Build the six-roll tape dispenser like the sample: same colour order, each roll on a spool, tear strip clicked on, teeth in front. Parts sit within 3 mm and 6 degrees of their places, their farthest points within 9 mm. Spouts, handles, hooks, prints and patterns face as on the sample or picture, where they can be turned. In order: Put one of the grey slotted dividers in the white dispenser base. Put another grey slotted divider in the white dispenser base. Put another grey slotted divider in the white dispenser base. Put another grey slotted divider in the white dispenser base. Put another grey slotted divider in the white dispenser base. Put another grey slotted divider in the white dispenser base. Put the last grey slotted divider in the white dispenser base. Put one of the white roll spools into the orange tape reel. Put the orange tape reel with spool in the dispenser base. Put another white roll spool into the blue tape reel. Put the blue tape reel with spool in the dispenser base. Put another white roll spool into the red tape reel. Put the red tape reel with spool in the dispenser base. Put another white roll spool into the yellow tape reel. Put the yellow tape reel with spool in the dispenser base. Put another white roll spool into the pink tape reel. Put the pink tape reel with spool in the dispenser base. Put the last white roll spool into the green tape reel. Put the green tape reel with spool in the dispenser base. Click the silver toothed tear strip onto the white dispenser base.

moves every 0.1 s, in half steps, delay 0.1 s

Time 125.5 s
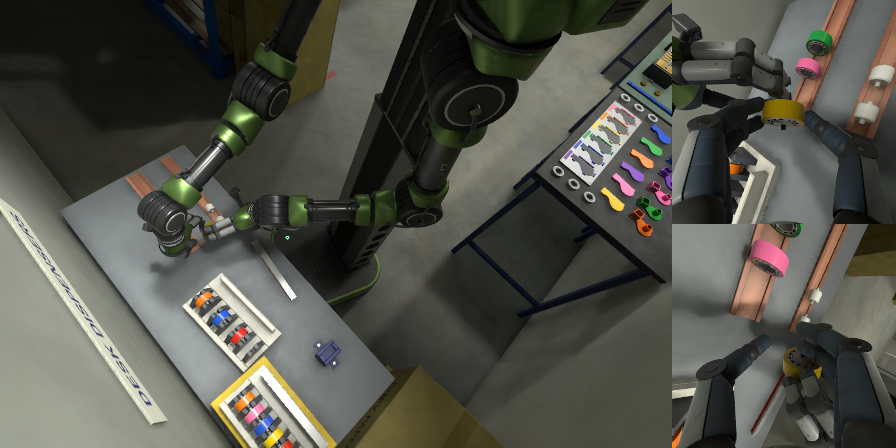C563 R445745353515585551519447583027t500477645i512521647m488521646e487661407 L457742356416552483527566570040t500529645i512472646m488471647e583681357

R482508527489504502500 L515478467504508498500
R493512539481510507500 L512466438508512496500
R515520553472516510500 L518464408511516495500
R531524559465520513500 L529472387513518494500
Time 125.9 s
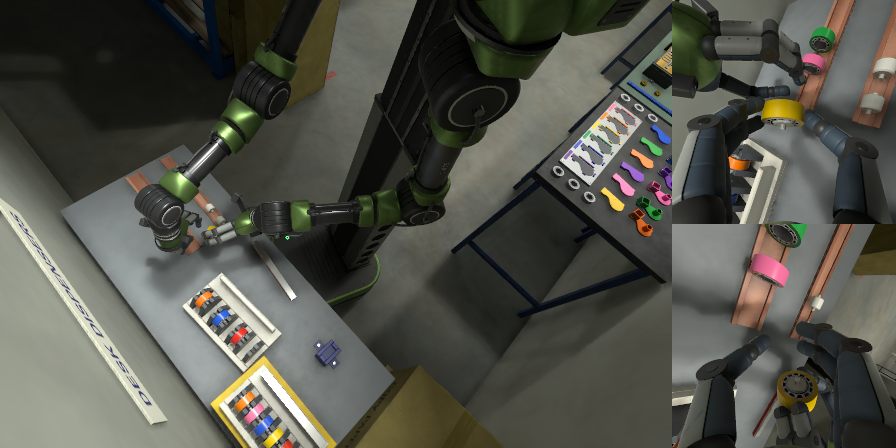C563 R442746356515588546522452585027t500477645i512521647m488521646e488665412 L459739350416554488531564570040t500529645i512472646m488471647e584681359

R541526565461520515500 L538482374513518494500
R544526563460520517500 L543488370512520493500
R546528562461522519500 L544494369512520493500
R544528560463522519500 L544500369510518492500
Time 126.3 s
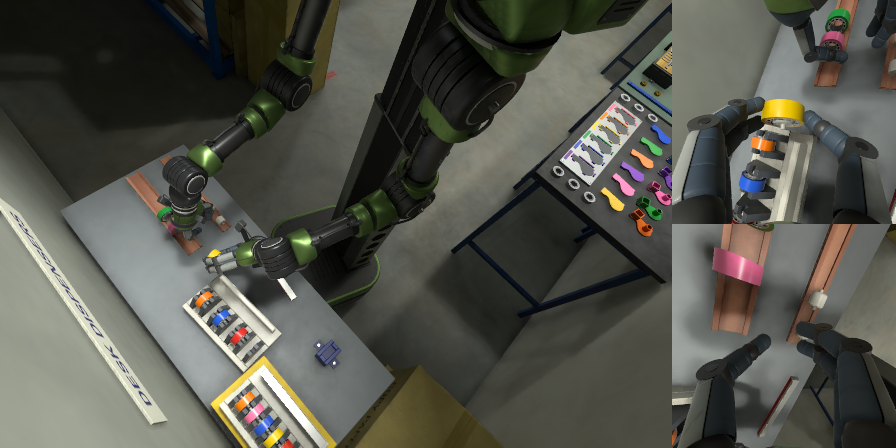C563 R448751366511597524536474590027t500477645i512521647m488521646e502678434 L464736330418557502541558570040t500529645i512472646m488471647e575682362

R538524552469518518500 L545504367510518492500
R530516542476514515500 L546510370511518491500
R518510524484508509500 L543516382509518489500
L538524400508516491500
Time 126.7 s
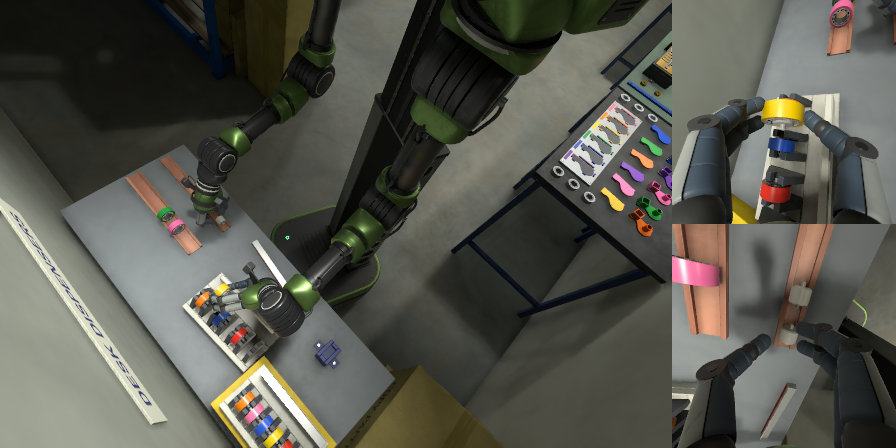C563 R454755374502600503547496588027t500477645i512521647m488521646e517683452 L472736307421559516552551569040t500529645i512472646m488471647e562683352

L527528431506510492500
L517528461504506493500
L507524486
L504520498502500497500
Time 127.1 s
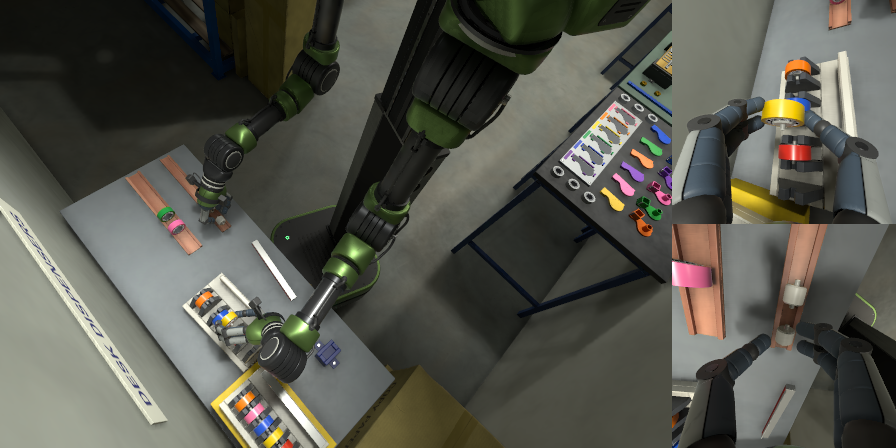C563 R455756375500600500549500587027t500477645i512521647m488521646e519683455 L477741293425561525559545567040t500529645i512472646m488471647e554681339

L502512501
R502498504
L501500503498500499500
hold
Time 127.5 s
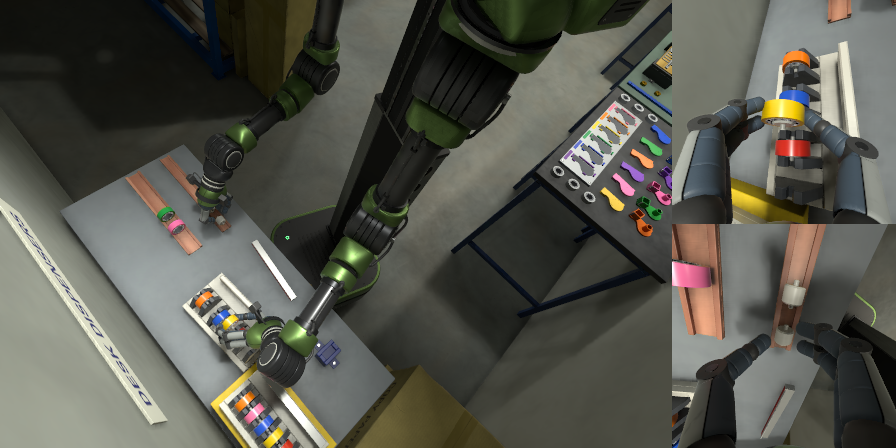C563 R455756375500600500549500587027t500477645i512521647m488521646e519683455 L477744293426562525560544567040t500529645i512472646m488471647e553680338

L501498503
hold
hold
R499506504 L502502501502500501500
R498514506 L502504501502502501500
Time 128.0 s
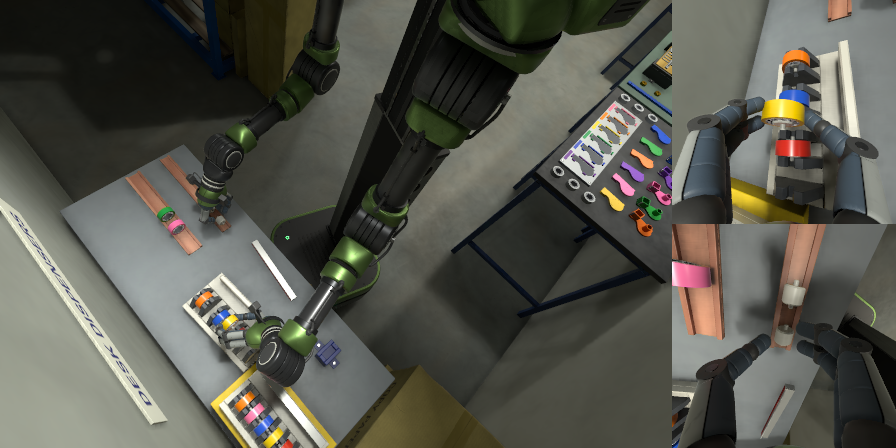C563 R455756375500600500549500587027t500477645i512521647m488521646e519683455 L477744293426563525560544567040t500529645i512472646m488471647e553680338

R498522506 L502510501
R498526503 L499512502503500499500
R501526503500502500500 L499518502505500496500
R501522503 L499522502510500492500
